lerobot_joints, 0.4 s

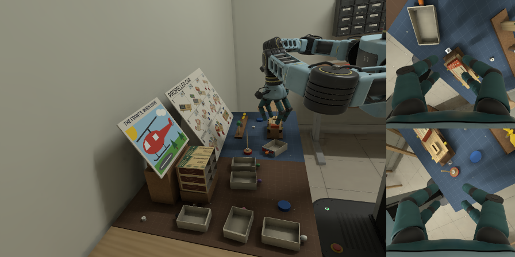R joints 95 56 -84 114 -65 81 -81, 400 -114 118, -13 40 -91, 75 -56 -36, 42, tips 19 -29 131, 19 29 131, -19 29 131, -19 -29 131. L joints 97 41 -86 113 -81 96 33, 414 116 93, -2 0 -100, 77 -63 -1, 42, tips 19 28 131, 19 -30 131, -19 -29 131, -19 30 131. Torso joints 566. Base. Camera 405 947 450, 35 -84 -41, -94 -32 -14
{"right_j1.pos": 95.1, "right_j2.pos": 55.8, "right_j3.pos": -83.9, "right_j4.pos": 114.4, "right_j5.pos": -64.5, "right_j6.pos": 81.3, "right_j7.pos": -81.2, "right_grip.pos": 37, "right_thumb_x.pos": 18.5, "right_thumb_y.pos": -29.1, "right_thumb_z.pos": 131.2, "right_index_x.pos": 18.6, "right_index_y.pos": 28.7, "right_index_z.pos": 131.5, "right_middle_x.pos": -18.6, "right_middle_y.pos": 28.7, "right_middle_z.pos": 130.8, "right_ring_x.pos": -18.6, "right_ring_y.pos": -28.7, "right_ring_z.pos": 130.9, "left_j1.pos": 96.7, "left_j2.pos": 41.2, "left_j3.pos": -86.2, "left_j4.pos": 112.7, "left_j5.pos": -81.4, "left_j6.pos": 95.6, "left_j7.pos": 32.9, "left_grip.pos": 37, "left_thumb_x.pos": 18.8, "left_thumb_y.pos": 28.4, "left_thumb_z.pos": 131.0, "left_index_x.pos": 18.6, "left_index_y.pos": -29.6, "left_index_z.pos": 130.8, "left_middle_x.pos": -18.6, "left_middle_y.pos": -29.3, "left_middle_z.pos": 131.0, "left_ring_x.pos": -18.6, "left_ring_y.pos": 30.1, "left_ring_z.pos": 130.9, "t1.pos": 565.7, "forward.pos": 0.0, "left.pos": 0.0, "turn_left.pos": 0.0}

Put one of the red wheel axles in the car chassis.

{"right_j1.pos": 79.2, "right_j2.pos": 71.9, "right_j3.pos": -79.4, "right_j4.pos": 123.8, "right_j5.pos": -62.5, "right_j6.pos": 58.4, "right_j7.pos": -123.2, "right_grip.pos": 38, "right_thumb_x.pos": 18.5, "right_thumb_y.pos": -28.6, "right_thumb_z.pos": 131.4, "right_index_x.pos": 18.6, "right_index_y.pos": 29.1, "right_index_z.pos": 131.6, "right_middle_x.pos": -18.6, "right_middle_y.pos": 28.9, "right_middle_z.pos": 130.7, "right_ring_x.pos": -18.6, "right_ring_y.pos": -28.6, "right_ring_z.pos": 131.6, "left_j1.pos": 89.2, "left_j2.pos": 71.8, "left_j3.pos": -77.9, "left_j4.pos": 126.2, "left_j5.pos": -79.2, "left_j6.pos": 79.3, "left_j7.pos": -16.9, "left_grip.pos": 38, "left_thumb_x.pos": 18.8, "left_thumb_y.pos": 28.2, "left_thumb_z.pos": 131.1, "left_index_x.pos": 18.6, "left_index_y.pos": -29.4, "left_index_z.pos": 130.8, "left_middle_x.pos": -18.6, "left_middle_y.pos": -28.9, "left_middle_z.pos": 130.9, "left_ring_x.pos": -18.6, "left_ring_y.pos": 29.9, "left_ring_z.pos": 131.3, "t1.pos": 565.7, "forward.pos": -0.1, "left.pos": 0.1, "turn_left.pos": 0.0}
